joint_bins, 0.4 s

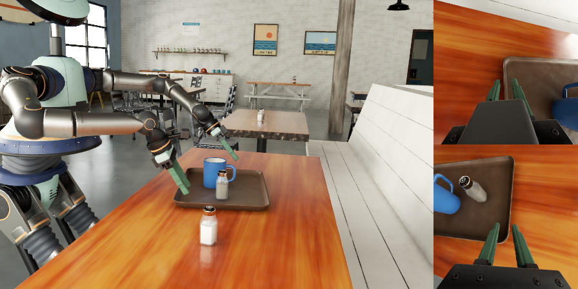R joints 68 48 -73 87 -107 58 32, 585 -221 71, 43 27 -86, 15 -96 -23, 28. L joints 88 35 -109 75 59 -39 76, 672 208 69, 66 -8 -75, 15 -96 23, 26. Torso joints 284. Camera 882 -1326 439, -18 96 -20, 98 19 3

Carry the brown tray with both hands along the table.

120 118 126 108 127 117 118 79 115 114 129 102 128 139 121 82 128
